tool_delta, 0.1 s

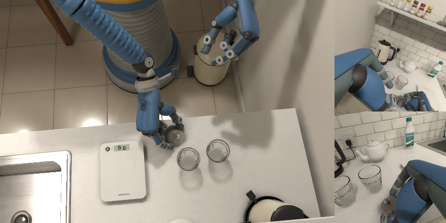R -1 1100 256, 55 78 -29, -46 -1 -89, 38, tips 27 31 198, 26 118 200, 11 72 101, -19 69 90. L 127 842 468, -63 64 -44, -57 0 82, 8, tips 26 -51 197, 29 -99 200, 11 -70 120, -18 -64 106. Camera 1126, -2 95 31, 100 2 0

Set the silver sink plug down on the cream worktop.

R500500500500500500485t501510499i501490499m500500501r500500500 L500500500500500500503t500503501i500497500m500500500r500500500
